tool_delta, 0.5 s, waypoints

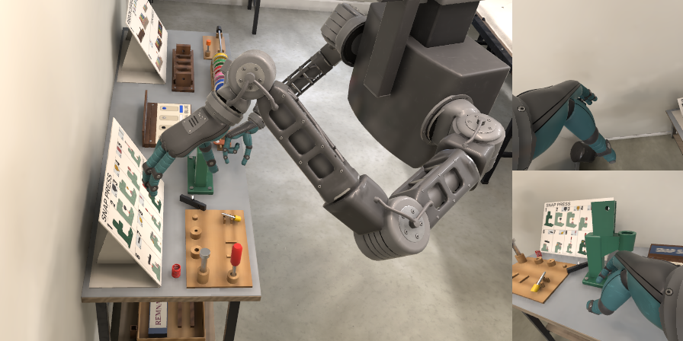R 78 1235 1463, -1 79 -61, -99 -11 -12, 25, tips 15 19 124, 15 74 125, 6 44 74, -10 41 66. L -49 678 754, 0 100 0, 90 0 43, 96, tips 15 12 123, 21 -106 124, 4 -106 125, -13 -107 122. Base. Camera 1319, 8 65 75, 99 -12 0

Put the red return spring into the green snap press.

R644542622524486462501t500500500i500500500m500499499r500500500 L500500500
